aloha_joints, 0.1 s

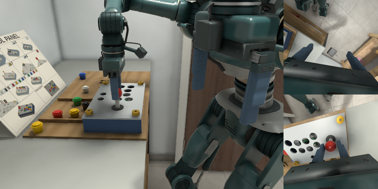R joints 104 28 -105 105 -80 79 -83, 422 -78 120, -1 0 -100, 39 92 0, 40. L joints 106 71 -78 124 -70 109 -123, 335 289 256, 0 0 -100, 0 100 0, 110. Torso joints 407. Base. Camera 546 537 401, -29 -86 -42, -95 32 -1
[1.855, 1.233, -1.369, 2.156, -1.218, 1.901, -2.149, 1.00, 1.812, 0.488, -1.839, 1.835, -1.396, 1.370, -1.445, 0.36, 0.407, 0.000, 0.000, 0.000]

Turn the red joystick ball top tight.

[1.855, 1.233, -1.369, 2.156, -1.217, 1.902, -2.149, 1.00, 1.788, 0.493, -1.810, 1.835, -1.413, 1.395, -1.938, 0.36, 0.407, 0.000, 0.000, 0.000]
